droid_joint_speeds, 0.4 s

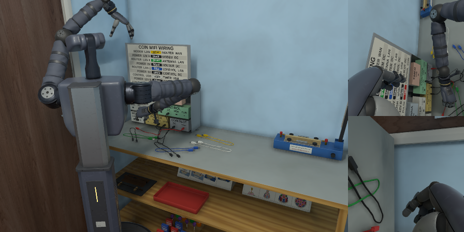R joints 85 57 -119 106 24 3 -3, 547 -158 876, 70 16 -70, -12 99 11, 15, tips 15 26 124, 15 68 125, 7 43 74, -10 40 66, -22 39 60. L joints 143 -3 -85 42 -47 96 156, 423 -94 1450, 15 17 -97, -13 98 15, 96, tips 15 12 123, 21 -106 124, 4 -106 125, -13 -107 122, -28 -104 102. Torso joints 701. Base. Camera -1350 -373 1599, 94 -1 -35, -2 -100 -3

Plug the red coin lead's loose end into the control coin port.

[0.21, -0.88, -0.48, -1.07, -0.05, 0.72, 0.32, 0.85, 0.000, 0.000, 0.000, 0.000, 0.000, 0.000, 0.000, 0.000, 0.000, 0.000, 0.000, 0.000, 0.000, 0.000, 0.000, 0.00, -0.01, 0.00, -0.01, 0.00, 0.00, 0.00, 0.00, 0.000, 0.000, 0.000, 0.000, 0.000, 0.000, 0.000, 0.000, 0.000, 0.000, 0.000, 0.000, 0.000, 0.000, 0.000, 0.000, 0.000, 0.000, 0.000]
